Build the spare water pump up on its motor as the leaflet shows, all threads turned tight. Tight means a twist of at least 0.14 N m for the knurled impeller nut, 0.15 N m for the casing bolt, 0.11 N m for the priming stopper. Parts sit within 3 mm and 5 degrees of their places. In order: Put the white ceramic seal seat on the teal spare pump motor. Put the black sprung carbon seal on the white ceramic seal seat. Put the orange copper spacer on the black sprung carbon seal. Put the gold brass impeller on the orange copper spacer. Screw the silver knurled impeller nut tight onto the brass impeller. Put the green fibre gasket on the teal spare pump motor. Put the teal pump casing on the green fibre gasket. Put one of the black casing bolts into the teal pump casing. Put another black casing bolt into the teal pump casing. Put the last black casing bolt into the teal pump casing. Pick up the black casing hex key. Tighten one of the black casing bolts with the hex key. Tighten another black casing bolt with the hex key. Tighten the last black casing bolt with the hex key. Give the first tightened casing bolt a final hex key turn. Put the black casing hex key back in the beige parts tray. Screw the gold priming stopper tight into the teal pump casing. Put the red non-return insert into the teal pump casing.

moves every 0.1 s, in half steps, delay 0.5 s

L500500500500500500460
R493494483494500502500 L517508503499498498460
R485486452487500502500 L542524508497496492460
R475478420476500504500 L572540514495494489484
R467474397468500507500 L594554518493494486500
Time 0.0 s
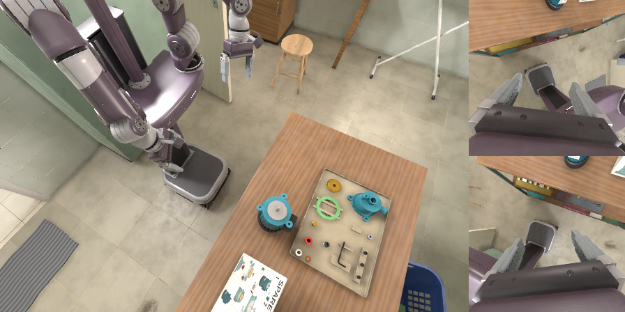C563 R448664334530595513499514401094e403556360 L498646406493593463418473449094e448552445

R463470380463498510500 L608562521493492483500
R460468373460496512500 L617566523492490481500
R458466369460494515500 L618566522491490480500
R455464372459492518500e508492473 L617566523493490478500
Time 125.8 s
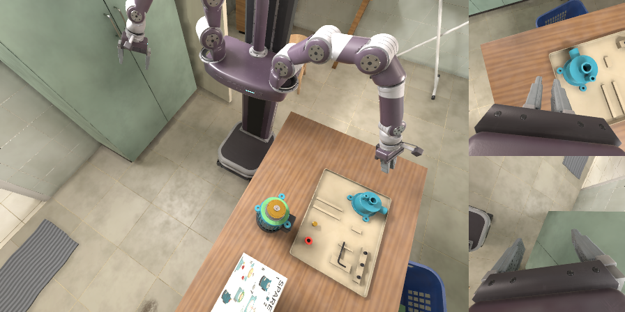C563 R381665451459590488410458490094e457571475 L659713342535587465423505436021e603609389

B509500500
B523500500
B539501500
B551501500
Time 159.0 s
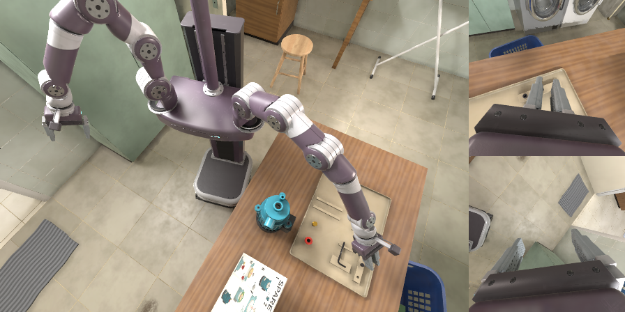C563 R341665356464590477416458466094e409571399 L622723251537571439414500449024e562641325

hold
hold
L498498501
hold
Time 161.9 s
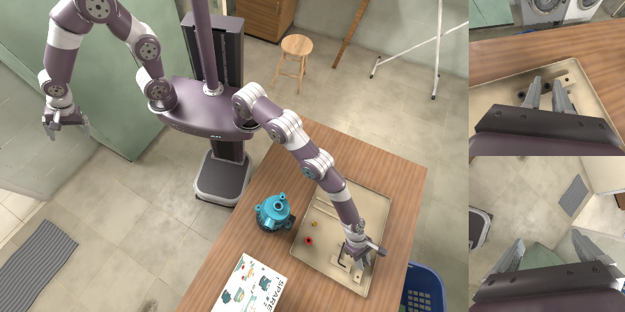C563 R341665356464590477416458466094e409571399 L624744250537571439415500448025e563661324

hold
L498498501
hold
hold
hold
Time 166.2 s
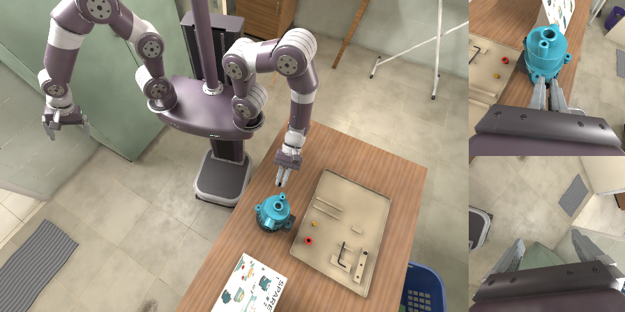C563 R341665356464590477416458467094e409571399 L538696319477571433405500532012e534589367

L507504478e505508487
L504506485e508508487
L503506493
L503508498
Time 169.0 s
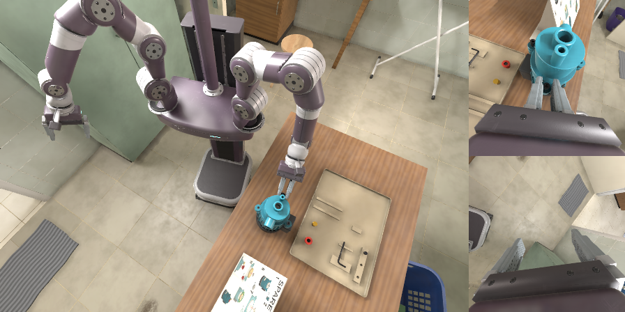C563 R341665356464590477416458467094e411573400 L542703310477570433405500532020e540595359

L571478481501482502500
L593516445499474503500
L606540424500470500500
L609544422499466498500
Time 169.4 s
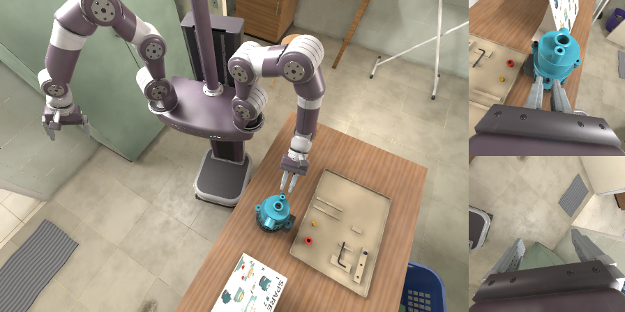C563 R341665356464590477416458467094e411573400 L545695315478571433405500531020e538589365

L607542423499466498500
L605540427499466498500
L605540427499466498500
L607542426499464498500
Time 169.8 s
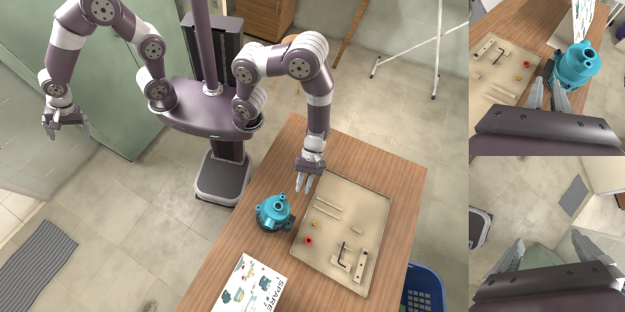C563 R341665356464591477416458467094e411573400 L563696307488571430401499516020e544592361

L607540426499464498500
L607540426499464498500
L608540427499466498500
L606540429498466497500
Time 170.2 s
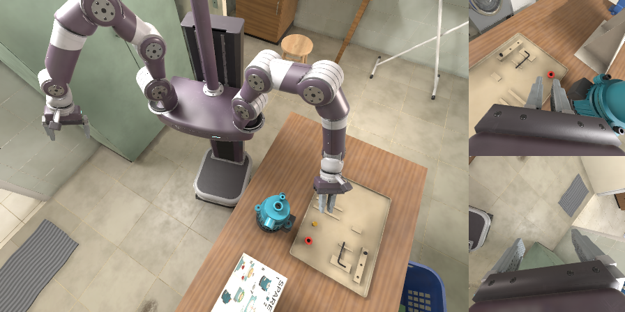C563 R341665356464591477416458467094e411573400 L588706289506571430401499490020e554604351

L600540433498466497500
L588542438499468498500
L568544454499476498500
L542546469499484496500
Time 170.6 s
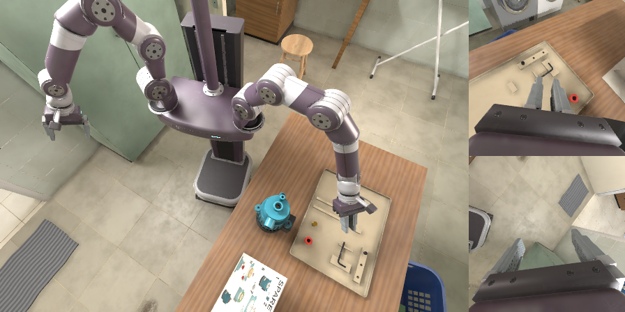C563 R341665356464591477416458466094e411573400 L611716274522571433406498467020e562618340

L523542484
L512534492499496498500
L505520497
hold
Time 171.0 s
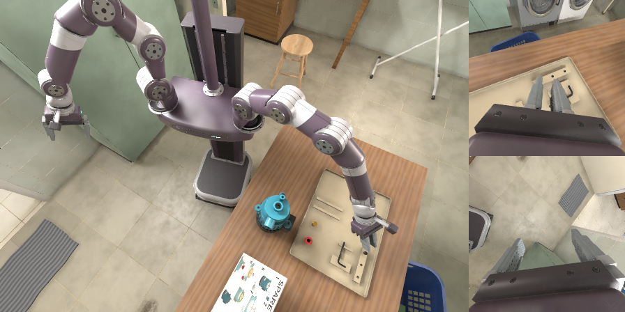C563 R341665356464591477416458466094e411573400 L626725264533572438413498451020e567635331

hold
hold
L501518497499500498505
L503538493
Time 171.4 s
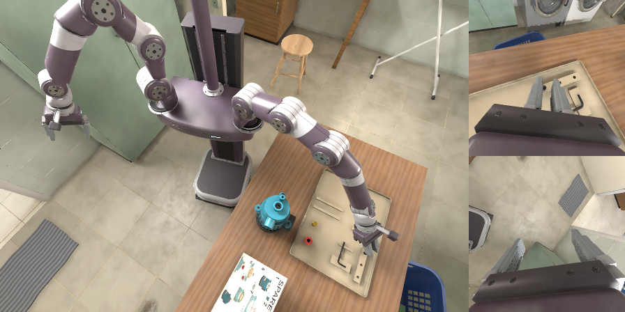C563 R341665356464590477416458467094e411573400 L629732262536571440415499448020e568644329

L503548493499500498500
L502540496
L500534500
L500524500
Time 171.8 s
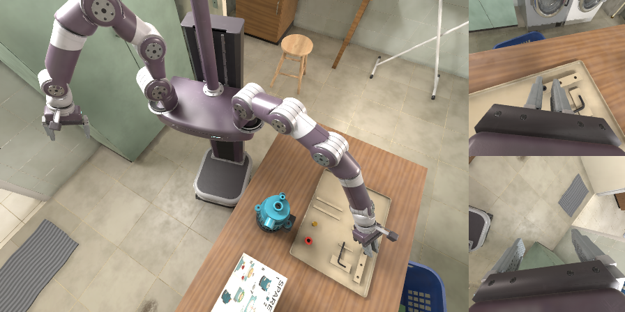C563 R341665356464590477416458467094e411573400 L629734261537571439415500448025e568646329

L500520500
L498516501
L495518503
hold
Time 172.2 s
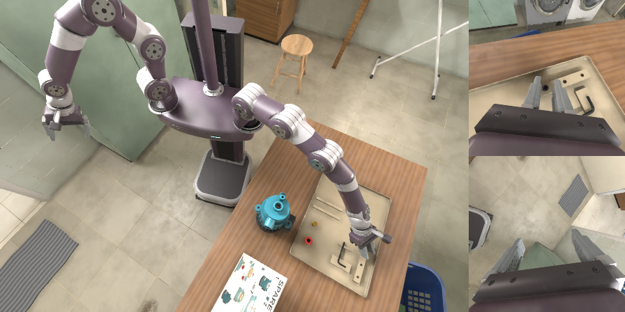C563 R341665356464590477416458466094e411573400 L630744260537570439415500448025e568656329

hold
hold
L493506504
L493494504
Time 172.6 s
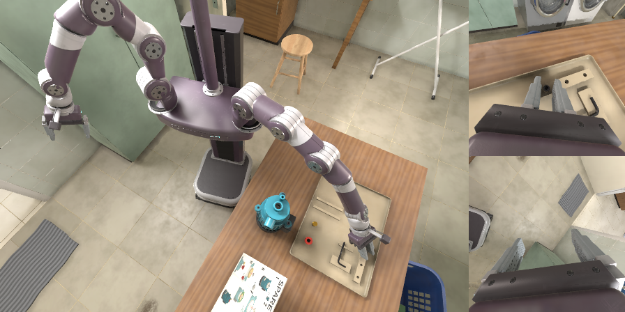C563 R341665357464590477416458467094e411573400 L631744260538569438415500448025e568659329

L497476502
L498460501
L497458502
L495466503
L497480502
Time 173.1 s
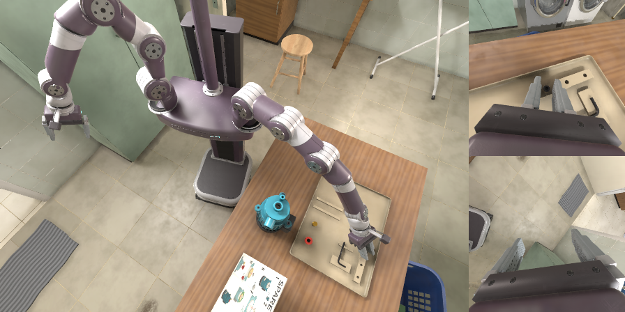C563 R341665356464590477416458467094e411573400 L630744260538570439415500448025e568658329

hold
hold
hold
L502494503500476500500
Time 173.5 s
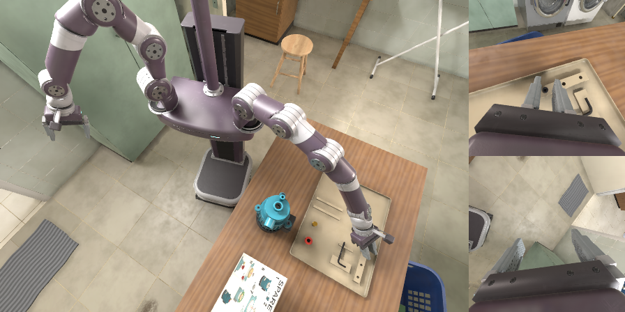C563 R341665356464590477416458467094e411573400 L630737260537570439415500448025e568650329

L505494504500452500500
L502498506500440500500
L498502508501442502500
L494510506501454502500
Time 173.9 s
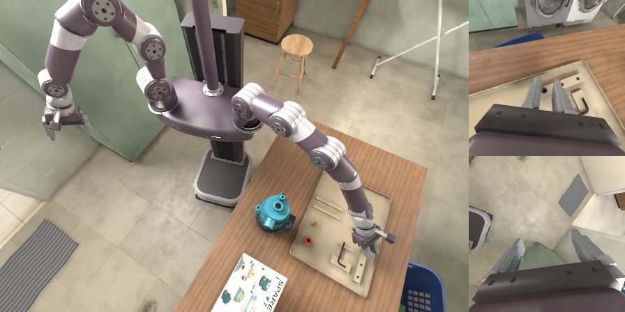C563 R341665356464590477416458466094e411573400 L630736260537570439415500448025e568650329

L495518503500466500500
L497526502
L498524501
L498522501
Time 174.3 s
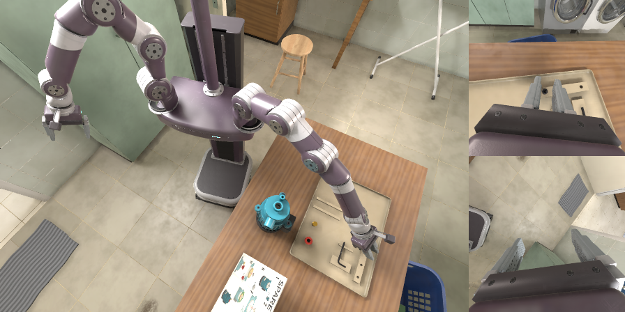C563 R341665356464590477416458467094e411573400 L631736261554570454435500424025e559655327

L498514501
L498508501
hold
hold
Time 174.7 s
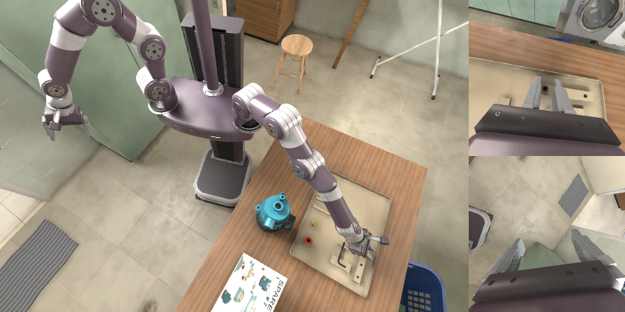C563 R341665356464590477416458466094e411573400 L631741261562571466452500413025e556663325

hold
L499496503500498500475
hold
hold
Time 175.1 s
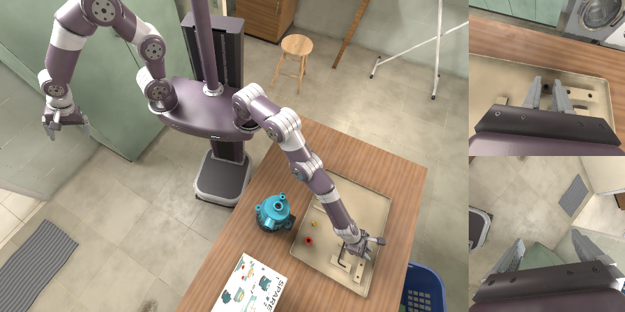C563 R341665356464590477416458467094e411573400 L631744261562571466451500413025e556666325

hold
hold
hold
hold
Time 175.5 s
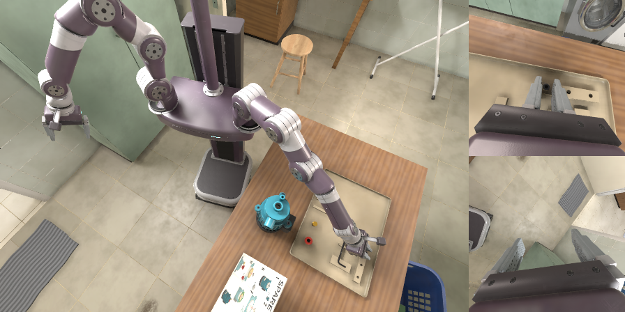C563 R341665356464590477416458467094e411573400 L631744261562571466452500412012e555666325

hold
L498494501
L498484501
L497472502
L498460504
L497446502
L491428504500500500500
L483408507
L475390510
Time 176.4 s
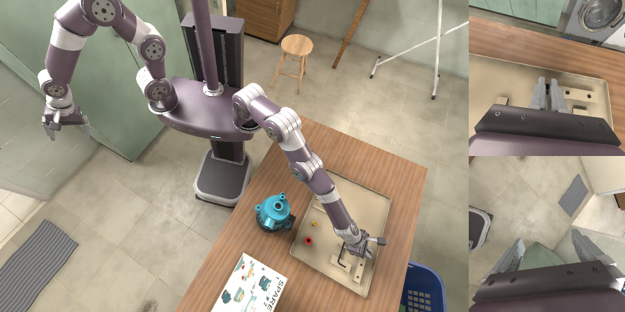C563 R341665356464590478416458466094e411573400 L631740261562571466452500412011e555664325

L469374511
L466370513
L464372515
L460372515
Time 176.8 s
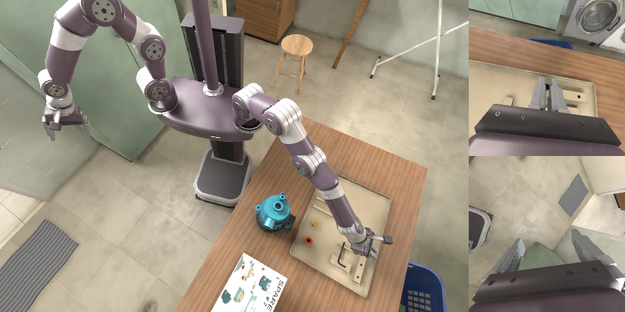C563 R341665356464590478416458466094e411573400 L629727261562570466452500412011e554650326

L453374517
L441382520
L427392525
L411404529
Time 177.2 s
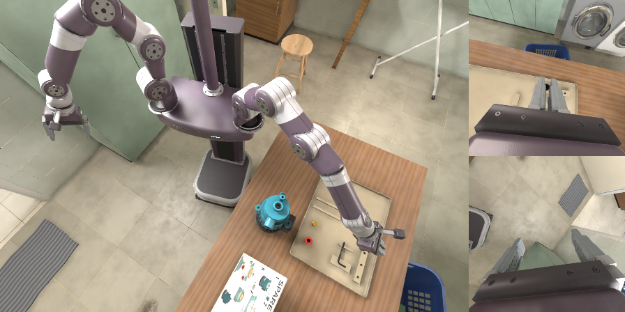C563 R341665356464590478416458467094e411573400 L622698264563570465452500412011e548626330

L397422533
L386442535
L380456537
L377472539
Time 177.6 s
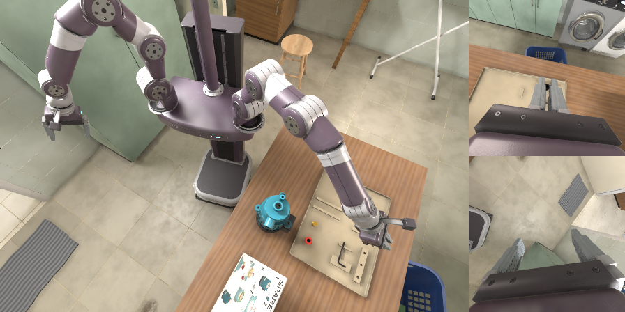C563 R341665356464590478416458467094e411573400 L611677267563570465452500412011e538605337

Re500502500 L375484540e445454547
L374496539
L374506539502500503500
L374518539
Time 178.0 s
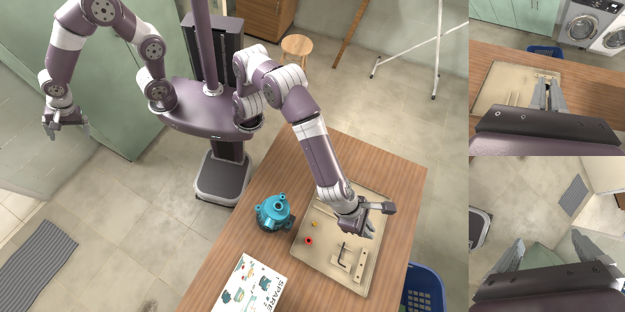C563 R341665356464590478416458467094e411573400 L585663274563570465452500412011e524593349

L376526538
L378538537
L384550535
L388564534
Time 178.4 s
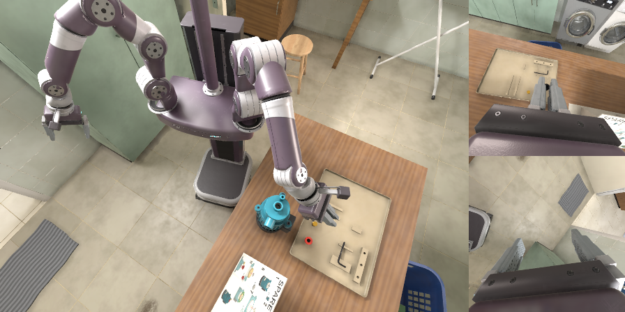C563 R341665356464591478416458467094e411574400 L559663282563570465452500412011e513587360

L396574532
L408582528502500503500
L422584524
L440576519
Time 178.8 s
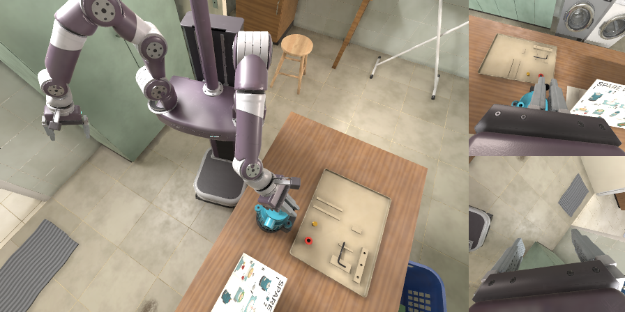C563 R341665356464590478416458467094e411574400 L537669289563570466452500412011e507585362

L457562515
L471548510
L481536508
L489520505
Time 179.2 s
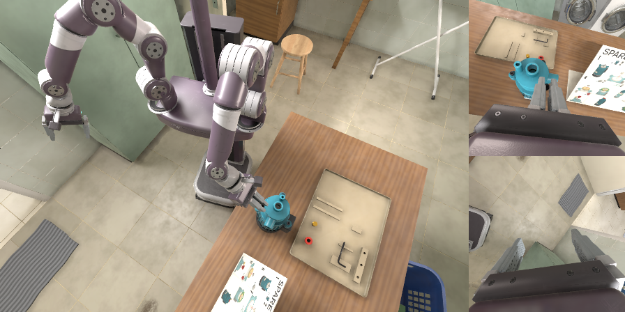C563 R341665356464590477416458467094e411574400 L518685294563570466452501412011e498592355

hold
hold
hold
hold
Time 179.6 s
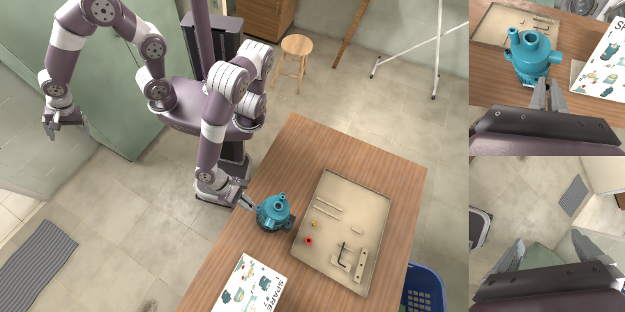C563 R341665356464590477416458467094e411574400 L511696296563570467452501412011e492598351

hold
L503500501
hold
L503500501
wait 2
L521500503
Re500502500 L538502506e515490497
L542502508e517490496
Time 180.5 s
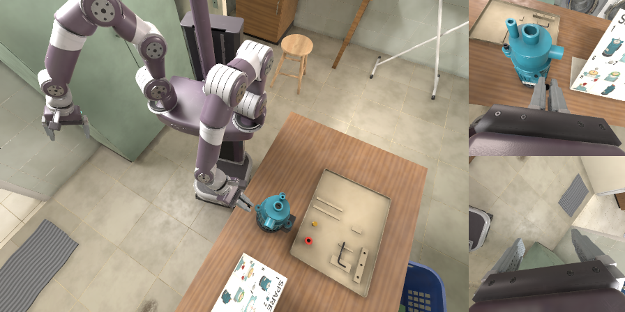C563 R341665356464591477416458467094e411574400 L510697297562571466452501412011e492598350

Re500502500 L536502507e513490494
L528504505e508496494
L519506504e503500493
L508508502e500504493
L503510501e498506494
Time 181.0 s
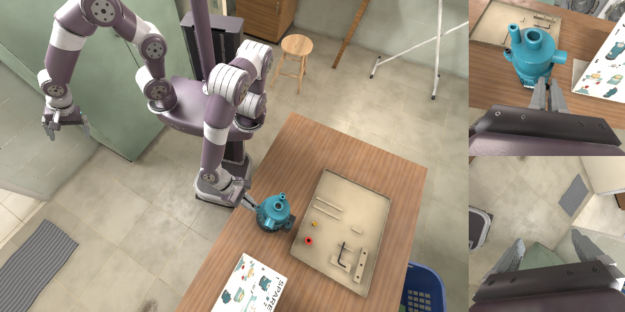C563 R341665356464591477416458467094e411574400 L517697298562571466452501412011e494597350

L501510502e498508494
L501512502e498510494
L500514500e496510491
L500516500e496510491
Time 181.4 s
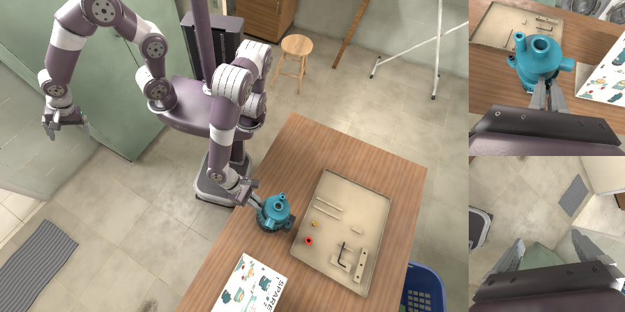C563 R341665356464591477416458467094e411574400 L520699298562571467452501412011e496597348

L500514500
L501512502
hold
hold
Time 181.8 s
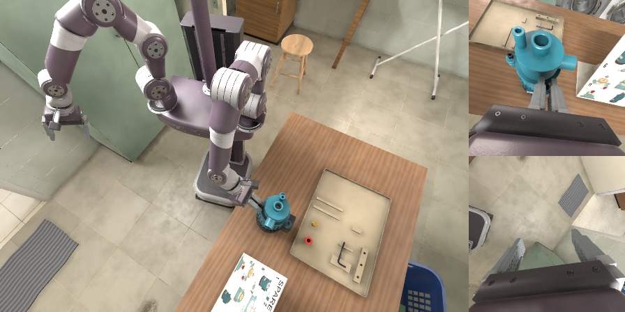C563 R341665356464591477416458467094e411574400 L520702298562571467452501412011e495599347

hold
L502506499499500503511
hold
hold
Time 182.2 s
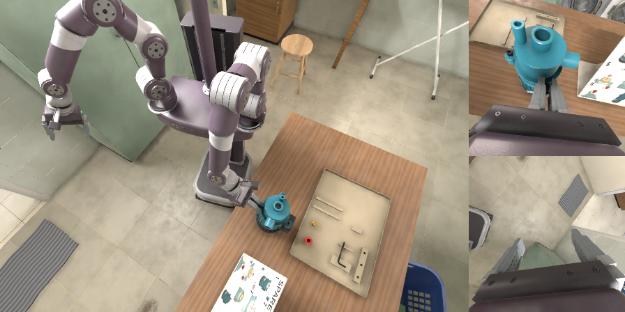C563 R341665357464590477416458467094e411574400 L520703298563570466452501412012e494600346

L502502499
L502500499500500500497
hold
L500496500500500500496
L491486501500500500509
